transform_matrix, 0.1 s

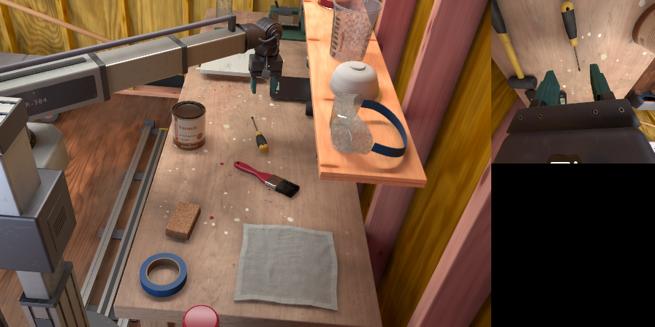R 524 -599 199, -4 -1 -100, -21 98 0, 53. Camera -777 -575 957, 77 1 -64, 6 -100 6
matrix: -0.978 -0.206 -0.040 0.524 -0.206 0.979 -0.005 -0.599 0.040 0.003 -0.999 0.199; gripper: 0.053

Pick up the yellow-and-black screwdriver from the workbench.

matrix: -0.978 -0.206 -0.042 0.524 -0.206 0.979 -0.005 -0.600 0.042 0.004 -0.999 0.170
